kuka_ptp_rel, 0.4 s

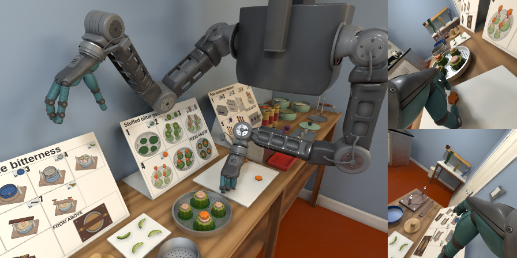R joints 45 20 -11 100 21 -104 14, 621 -265 1224, 0 0 -100, 100 0 0, 96, tips 15 -12 123, 21 106 124, 4 106 125, -13 107 122. L joints -1 9 -77 105 -36 -95 86, 222 -67 852, 0 0 -100, -98 -21 0, 26, tips 16 -18 107, 16 -75 108, 6 -43 74, -10 -41 66. Torso joints 494. Camera 888 315 1427, -71 -58 -40, -63 77 0

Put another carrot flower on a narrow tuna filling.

L: PTP_REL {A1 -0.05, A2 -0.02, A3 -0.03, A4 -1.11, A5 0.00, A6 1.03, A7 0.50}
L: GRIP(26.2)
